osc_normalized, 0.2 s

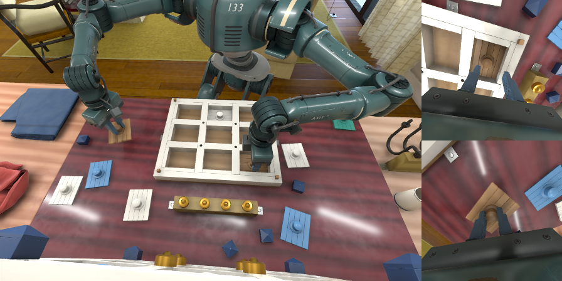R 555 -129 80, 1 0 -100, 98 20 1, 22. L 405 319 81, -2 3 -100, 85 53 -1, 47. Base. Camera 691 362 599, -44 -32 -84, -56 83 -2

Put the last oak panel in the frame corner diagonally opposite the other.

[-0.232, 0.149, 0.025, -0.004, -0.007, 0.354, 1.00, 0.109, 0.026, 0.045, 0.064, 0.034, -0.290, 0.15, 0.000, 0.000, 0.000]
